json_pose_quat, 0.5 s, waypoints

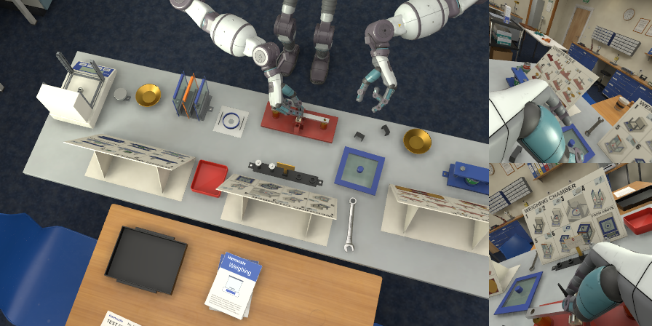R 743 121 117, 11 81 -57, 98 -19 -9, 0, tips 22 49 153, 25 67 155, 9 56 79. L 712 368 249, 74 -34 -58, -41 -91 0, 27, tips 21 -25 153, 22 -91 155, 9 -54 92. Base. Camera 1622 269 1933, -32 -15 -94, -28 96 -6
{"right": {"position": [0.743, 0.121, 0.117], "rotation": [0.324, -0.699, -0.546, -0.330], "gripper": 0.000, "thumb": [0.022, 0.049, 0.153], "index": [0.025, 0.067, 0.155], "middle": [0.009, 0.056, 0.079]}, "left": {"position": [0.712, 0.368, 0.249], "rotation": [0.097, 0.868, -0.186, 0.450], "gripper": 0.027, "thumb": [0.021, -0.025, 0.153], "index": [0.022, -0.091, 0.155], "middle": [0.009, -0.054, 0.092]}, "base": [0.000, 0.000, 0.000]}

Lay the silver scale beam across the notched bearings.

{"right": {"position": [0.743, 0.120, 0.121], "rotation": [0.321, -0.701, -0.549, -0.322], "thumb": [0.026, 0.059, 0.149], "index": [0.027, 0.057, 0.151], "middle": [0.009, 0.055, 0.080]}, "left": {"position": [0.711, 0.368, 0.249], "index": [0.022, -0.090, 0.155]}}
